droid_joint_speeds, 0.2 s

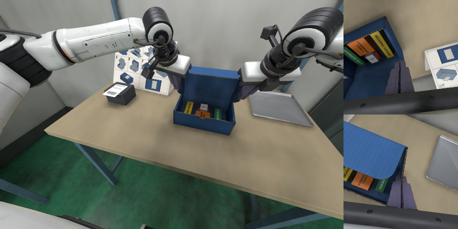R joints 101 34 -84 95 -106 82 49, 604 -133 159, 53 6 -85, 21 -98 6, 2. L joints 103 33 -88 94 -104 78 47, 608 123 159, 53 -8 -85, 24 97 5, 2. Torso joints 224. Base. Head 15 42. Camera 151 22 419, 72 20 -67, 27 -96 0

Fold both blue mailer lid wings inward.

[0.02, -0.36, -0.04, -0.11, -0.20, 0.31, 1.20, 1.00, 0.04, -0.36, -0.04, -0.08, -0.21, 0.32, 1.26, 1.00, 0.000, 0.000, 0.000, 0.00, 0.00, 0.00]
